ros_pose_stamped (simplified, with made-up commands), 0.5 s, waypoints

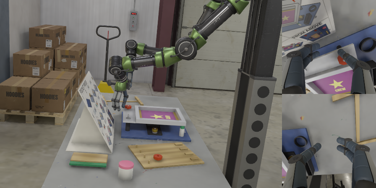R 559 -221 142, 0 0 -100, 0 -100 0, 40, tips 0 -29 145, 12 28 147, -12 28 146. L 605 69 96, 1 0 -100, -50 -86 0, 46, tips 0 32 146, 12 -32 147, -12 -32 146. Base. Camera 626 1722 587, -7 -97 -24, -100 5 8
right_pose: {position: {x: 0.5588, y: -0.2210, z: 0.1420}, orientation: {x: 1.000, y: -0.001, z: 0.000, w: 0.002}}
right_gripper: {position: 0.0402}
right_thumb: {thumb_x: 0.0000, thumb_y: -0.0293, thumb_z: 0.1450}
right_index: {index_x: 0.0115, index_y: 0.0282, index_z: 0.1466}
right_middle: {middle_x: -0.0115, middle_y: 0.0280, middle_z: 0.1464}
left_pose: {position: {x: 0.6048, y: 0.0690, z: 0.0962}, orientation: {x: 0.965, y: -0.261, z: 0.003, w: 0.001}}
left_gripper: {position: 0.0464}
left_thumb: {thumb_x: 0.0000, thumb_y: 0.0318, thumb_z: 0.1456}
left_index: {index_x: 0.0115, index_y: -0.0317, index_z: 0.1466}
left_middle: {middle_x: -0.0115, middle_y: -0.0319, middle_z: 0.1462}
base: {forward: 0.0000, left: 0.0000, turn_left: 0.000}

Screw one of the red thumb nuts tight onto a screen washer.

right_pose: {position: {x: 0.5604, y: -0.2213, z: 0.1414}, orientation: {x: 1.000, y: -0.001, z: 0.000, w: 0.003}}
right_gripper: {position: 0.0404}
right_thumb: {thumb_x: 0.0000, thumb_y: -0.0296, thumb_z: 0.1450}
right_index: {index_x: 0.0115, index_y: 0.0283, index_z: 0.1465}
right_middle: {middle_x: -0.0115, middle_y: 0.0281, middle_z: 0.1464}
left_pose: {position: {x: 0.5727, y: 0.0498, z: 0.0949}, orientation: {x: 0.965, y: -0.262, z: 0.002, w: 0.001}}
left_gripper: {position: 0.0487}
left_thumb: {thumb_x: 0.0000, thumb_y: 0.0340, thumb_z: 0.1455}
left_index: {index_x: 0.0115, index_y: -0.0317, index_z: 0.1465}
left_middle: {middle_x: -0.0115, middle_y: -0.0320, middle_z: 0.1462}
